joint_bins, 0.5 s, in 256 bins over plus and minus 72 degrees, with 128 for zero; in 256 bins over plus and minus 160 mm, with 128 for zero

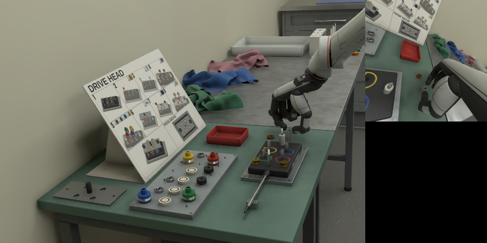R joints 68 10 112 20 30 -50, 342 -522 23, -1 0 -100, 67 -74 0, 11, tips 24 43 155, 25 90 157, 9 61 105, -14 57 94, -31 55 85. Torso joints 357. Base. Camera 444 875 599, 15 -93 -35, -99 -12 -9

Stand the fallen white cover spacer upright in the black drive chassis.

128 129 129 131 126 126 21 128 128 128 128 128 128 128 128 128 128 128 128 128 128 128 128 128 128 128
